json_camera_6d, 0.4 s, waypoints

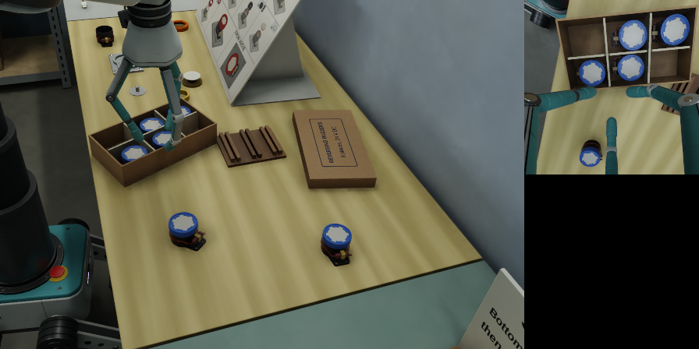R -169 -65 881, -7 75 66, 99 -4 14, 47, tips 0 -31 200, 26 15 199, -26 15 199. Base. Camera 624, 6 -75 -66
{"arm": {"position": [-0.169, -0.065, 0.881], "rotation": [-0.127, -0.664, 0.737, 0.990, -0.036, 0.138], "gripper": 0.047, "thumb": [0.000, -0.031, 0.200], "index": [0.026, 0.015, 0.199], "middle": [-0.026, 0.015, 0.199]}, "base": [0.000, 0.000, 0.000]}

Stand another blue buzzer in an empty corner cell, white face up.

{"arm": {"position": [-0.116, 0.040, 0.780], "rotation": [0.011, -0.658, 0.753, 0.998, 0.051, 0.031], "gripper": 0.048, "thumb": [0.000, -0.031, 0.200], "index": [0.025, 0.014, 0.199], "middle": [-0.026, 0.015, 0.199]}, "base": [0.000, 0.000, 0.000]}
